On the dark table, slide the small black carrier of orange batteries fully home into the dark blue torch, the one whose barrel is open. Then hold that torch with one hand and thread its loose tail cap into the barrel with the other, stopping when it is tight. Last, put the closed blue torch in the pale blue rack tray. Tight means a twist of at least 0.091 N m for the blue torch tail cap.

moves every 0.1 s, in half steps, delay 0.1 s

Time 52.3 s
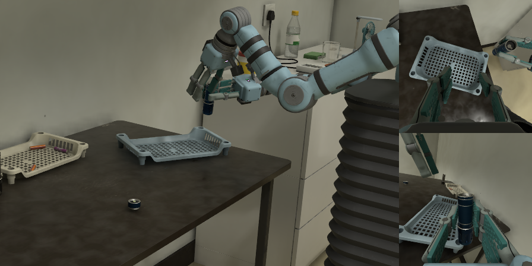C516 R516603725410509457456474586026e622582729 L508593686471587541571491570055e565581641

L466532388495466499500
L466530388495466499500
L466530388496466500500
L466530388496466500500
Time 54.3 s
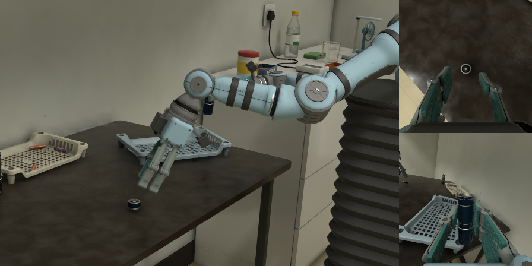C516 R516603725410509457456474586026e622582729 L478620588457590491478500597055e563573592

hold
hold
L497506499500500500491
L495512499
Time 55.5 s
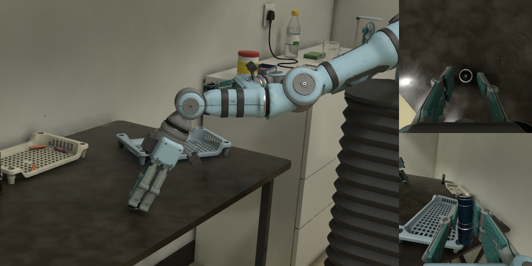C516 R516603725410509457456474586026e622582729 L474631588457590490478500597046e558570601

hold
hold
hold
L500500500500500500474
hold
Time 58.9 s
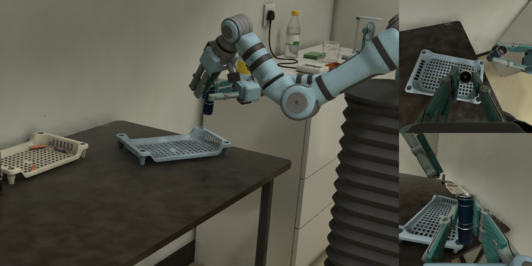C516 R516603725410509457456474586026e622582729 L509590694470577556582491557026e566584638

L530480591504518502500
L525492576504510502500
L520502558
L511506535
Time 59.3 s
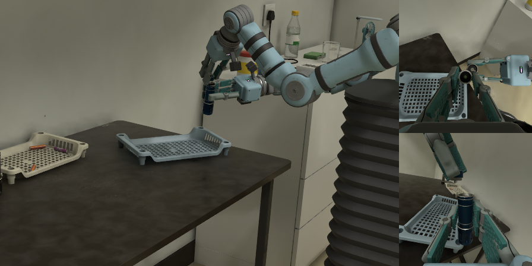C516 R516603725410509457456474586026e622582729 L515586713477575561589491544026e569580653

L505504520
hold
L500502500
hold
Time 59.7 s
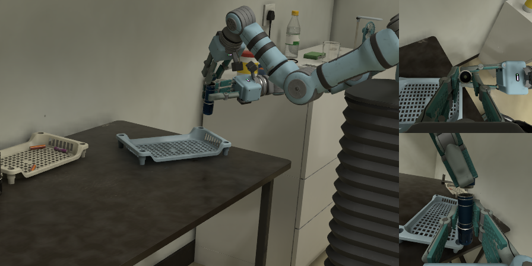C516 R516603725410509457456474586026e622582729 L517587719476575562589491544026e571579656

L502500499
hold
L500500500
L500504500
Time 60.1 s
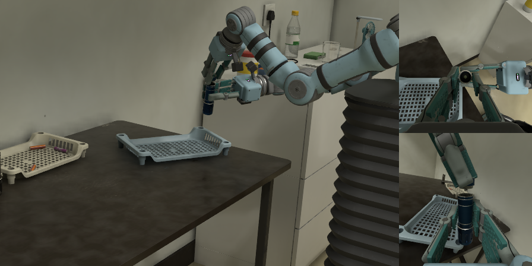C516 R516603725410509457456474586026e622582729 L517587718476575562589491544026e571580656

L501506502
L501510502502500499500
L501510502
L501508502
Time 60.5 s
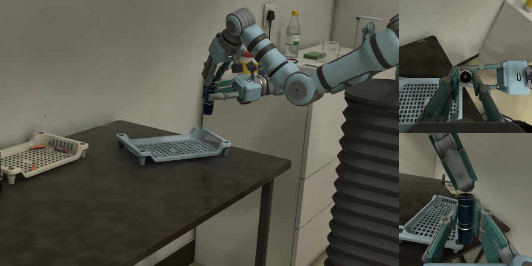C516 R516603725410509457456474586026e622582729 L517589719477575562589491544026e571580656

L501506502
L500506500
L500504500
L500502500
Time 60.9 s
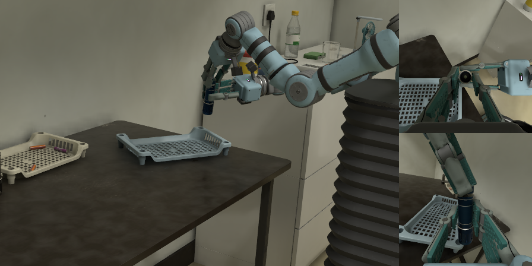C516 R516603725410509457456474586026e622582729 L517590719477574563589491544026e572581656

hold
hold
L500500500499500498516
hold
L500500500500500500500
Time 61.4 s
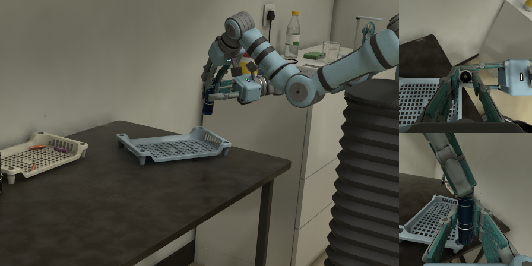C516 R516603725410509457456474586026e622582729 L517591719477575562589490544027e572581656

hold
L502500499497500499500
L503498501494502497500
L501498502485502495500
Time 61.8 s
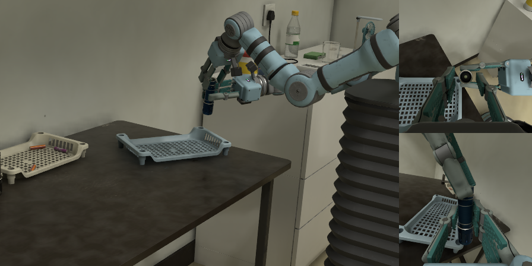C516 R516603725410509457456474586026e622582729 L516591719478575562589490544042e572580656

L499498503478502490500
L498496501471502486500
L498496501469502486500
L499494503467504487500
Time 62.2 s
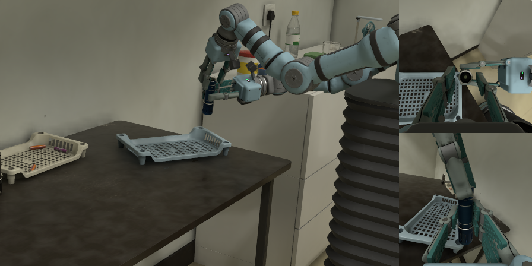C516 R516603725410509457456474586026e622582729 L516591719484585551589490544042e569572660

L499494503467504487500
L500494500472502488500
L502494499482500492500
L500496500489500497500
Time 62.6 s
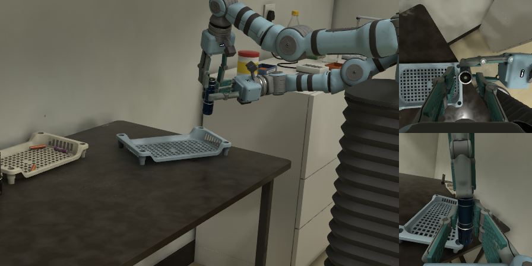C516 R516603725410509457456474586026e622582729 L516590720495595531589490544042e565552667

hold
L500498500
hold
hold
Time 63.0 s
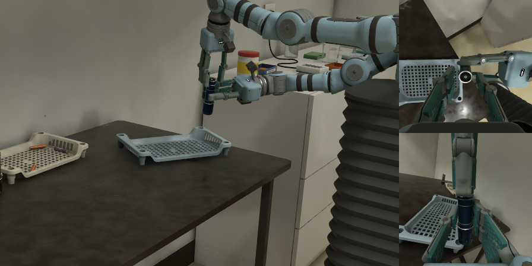C516 R516603725410509457456474586026e622582729 L516590720497596526589491544042e564545668

L499500503
L499500503500500500481
hold
hold
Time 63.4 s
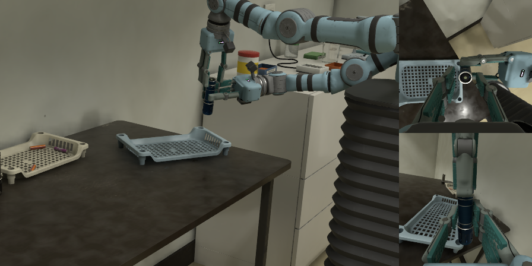C516 R516603725410509457456474586026e622582729 L516590720497596526589491544041e564544668

hold
L500500500501508502500
L500498500498544513500
L500498500498584524494
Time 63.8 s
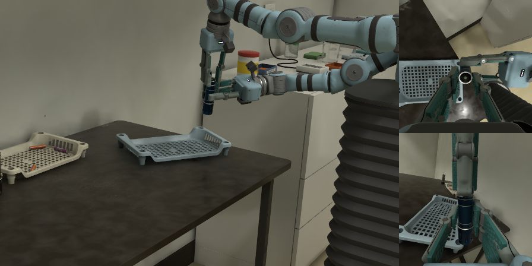C516 R516603725410509457456474586026e622582729 L516590720497596527590491543027e564543668

L501498502496606530500
L501500502497612532500
L501500502496610530500
L500500500496612530500
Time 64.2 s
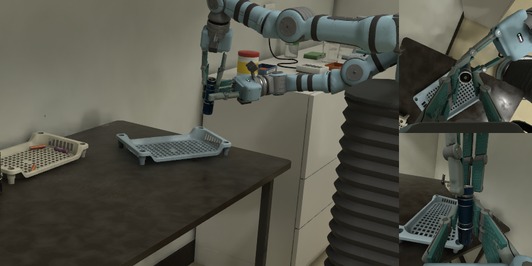C516 R517603725410509457456474586026e622582729 L516590720496596526597510477026e564544668

L500498500496612530500
L502498499497612532500
L503500501497612532500
L503500501496610530500
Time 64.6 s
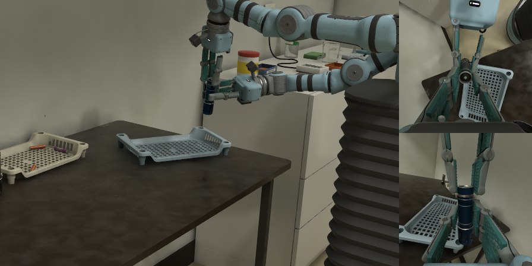C516 R517603725410509457456474586026e622582729 L516590720496596527546525415026e564543668

L503500501495610528500
L502500499495604528500
L502500499498566517500
L502500499500526507500
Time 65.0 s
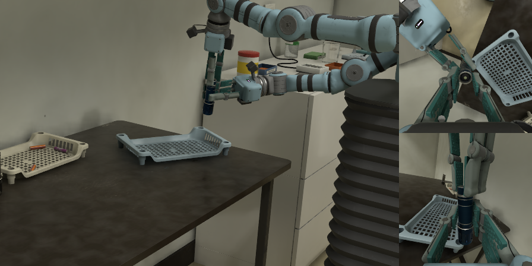C516 R517603725410509456456474586026e622582729 L516590721496596526468524408026e564543668

hold
hold
L502500499499500498510
L502500499499500498508
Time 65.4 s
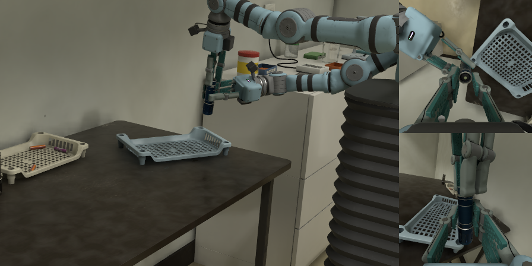C516 R517603725410509456456474586026e622582729 L516590720496596527457522413026e565544668

hold
hold
L500498500502492499500
L500498500503456489500
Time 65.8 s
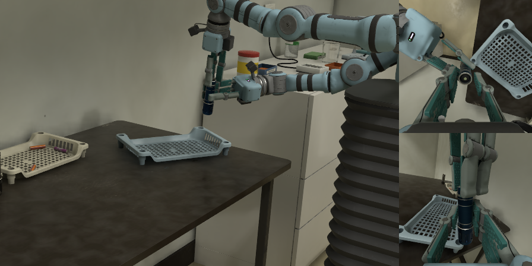C516 R516603725410509457456474586026e622582729 L516590720497596526457522413034e564542668

L502500499503414477500
L502500499504392470500
L502500499504390467500
L500500500504388467500
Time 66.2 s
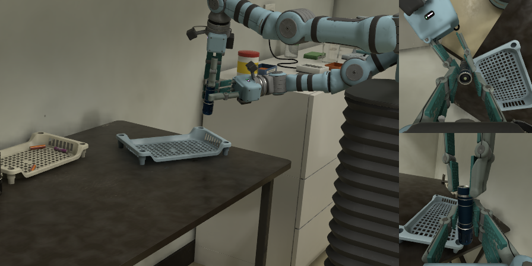C516 R516603725410509457456474586026e622582729 L516590720496596527506527404034e565544668

L500498500504388470500
L500498500504388470500
L502500499504388470500
L502500499505388469500
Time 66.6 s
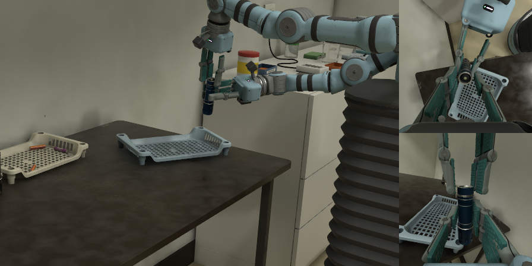C516 R516603725410509457456474586026e622582729 L516590720496596527577520439034e564544668

L502500499505388469500
L500500500504390467500
L500500500503390468500
L502498499504390470500
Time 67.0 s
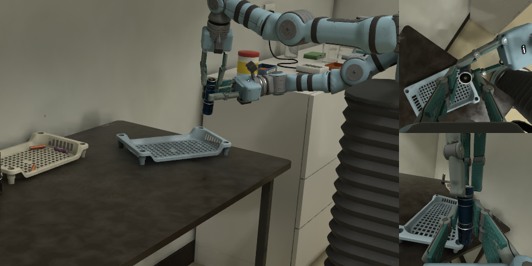C516 R516603725410509457456474586026e622582729 L516590720496596527599500515034e564544668

L502498499504390470500
L500500500505390469500
L500500500504388467500
L500500500504390470500
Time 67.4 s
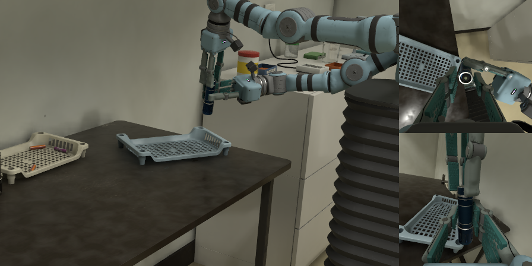C516 R516603725410509457456474586026e622582729 L516590720496596527557480580034e564544668

L502498499504388470500
L503500501505388469500
L501498502505390469500
L500500500505390469500
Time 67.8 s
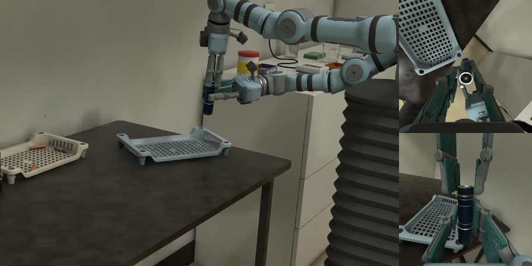C516 R516603725410509457456474586026e622582729 L516590720496596527480473594034e565544668

L499498498504388470500
L500500500503388468500
L500498500504388467500
L502498499505390469500
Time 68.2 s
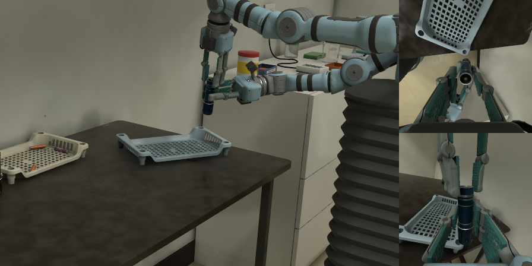C516 R516603725410509457456474586026e622582729 L516590720496596526414483549034e564543668

L502500499504388470500
L500502500504388470500
L500500500503398473500
L500498500503436482500
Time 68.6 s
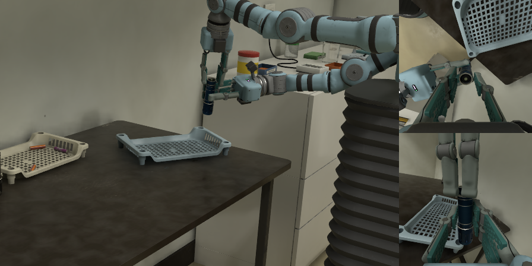C516 R516603725410509457456474586026e622582729 L516590720496596527404504472034e564544668

L500498500502472492500
hold
L502500499498500501488
hold
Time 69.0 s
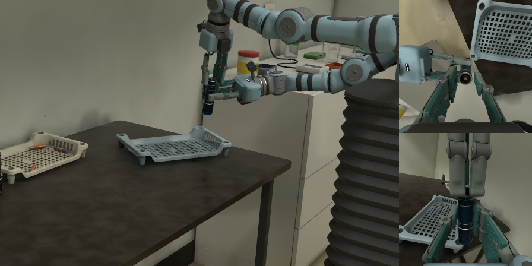C516 R516603725410509457456474586026e622582729 L516590720497596527417512446034e564544668

L500500500500502500500
L500498500
L500498500501508502500
L502500499498544513495
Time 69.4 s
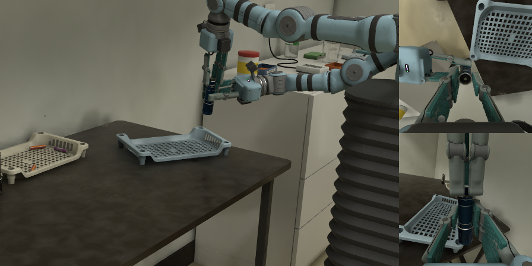C516 R516603725410509457456474586026e622582729 L516590720497596527417512446026e564543668

L502500499497584523500
L501498502496606530500
L501498502496610530500
L502498499496610530500
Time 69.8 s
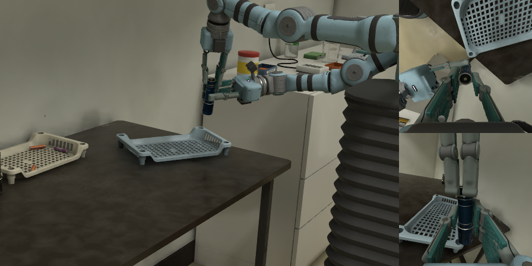C516 R516603725410509457456474586026e622582729 L516590720496596526400498492026e564543668

L502500499496612530500
L502500499496612530500
L502500499496610530500
L502498499496612530500
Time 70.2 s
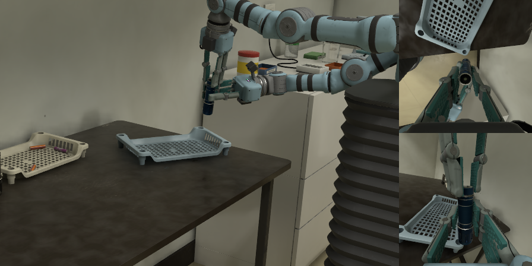C516 R516603725410509457456474586026e622582729 L516590720496596527426479564026e564543668

L502500499496610530500
L502500499495612531500
L502500499495610531500
L502498499496610530500
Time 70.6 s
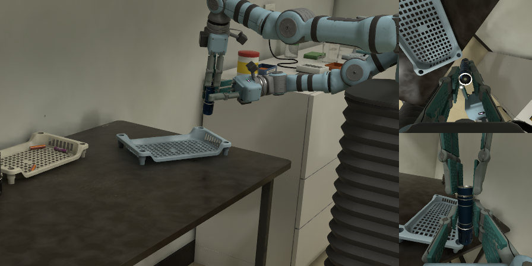C516 R517603725410509456456473586026e622582729 L516590720496596527500473596026e564544668

L502500499496610530500
L502500499496610530500
L502500499495610531500
L502498499495610531500
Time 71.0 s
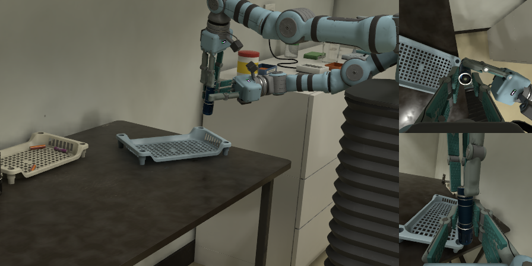C516 R517604725410509456456473586026e622582729 L516590721496596527573484567026e564544668

L502500499496610530500
L502500499496612530500
L501500497496612530500
L501500497495612531500
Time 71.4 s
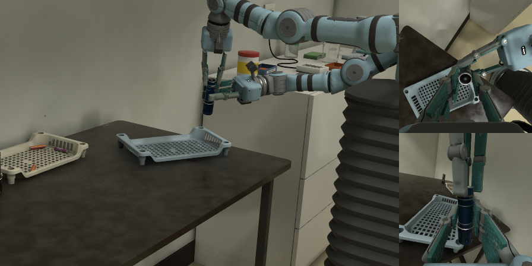C516 R516604725410509457456474586026e622582729 L516590721496596527600505495026e564544668

L501500497495612531500
L502500499496608530500
L500500500496610530500
L499500498495612531500
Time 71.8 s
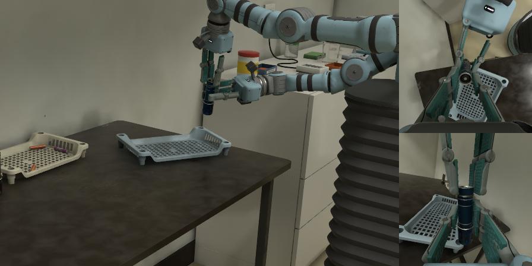C516 R516603725410509457456474586026e622582729 L516590721496596527563523426026e564544668

L499498498496612533500
L500498500497610532500
L502500499497602527500
L500500500498568520500
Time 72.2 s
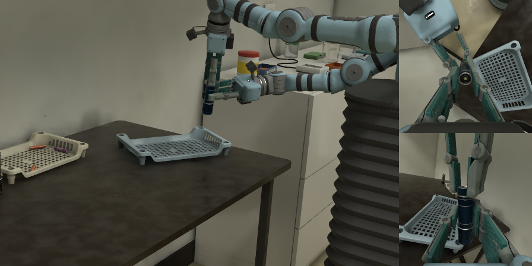C516 R516603725410509457456474586026e622582729 L516590720496596527487526404026e564543668

L500500500500526507500
hold
hold
L502498499500500500510
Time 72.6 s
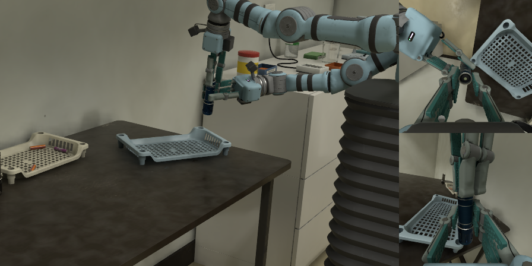C516 R516603725410509457456474586026e622582729 L516590721496596526457522412026e564543668

L502498499500500500509
hold
L500500500
L500500500502492499500
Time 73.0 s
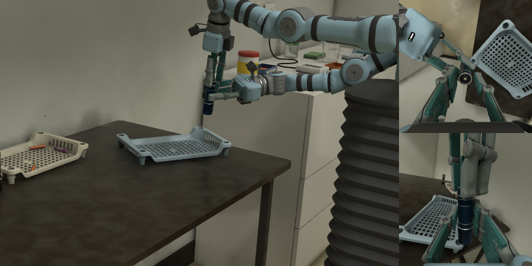C516 R516603725410509457456474586026e622582729 L516590720496596526457522412035e564543668

L500500500503456489500
L500500500503416477500
L502500499504396470500
L502498499504392470500
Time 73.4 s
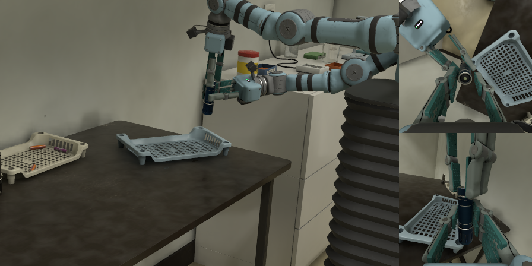C516 R516603725410509457456474586026e622582729 L516590720496596527487526404035e565544668

L500498500504388467500
L500500500504388467500
L500500500504390470500
L502500499504390470500
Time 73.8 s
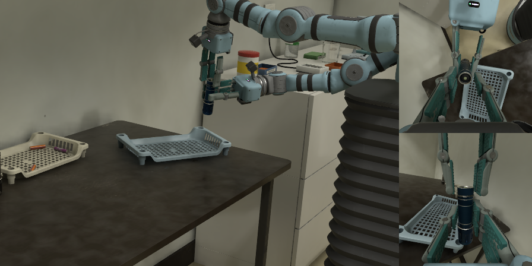C516 R516603725410509457456474586026e622582729 L516590721497596527563523426035e564543668

L503498501504390470500
L500498500504388470500
L500500500505388469500
L502500499505390469500
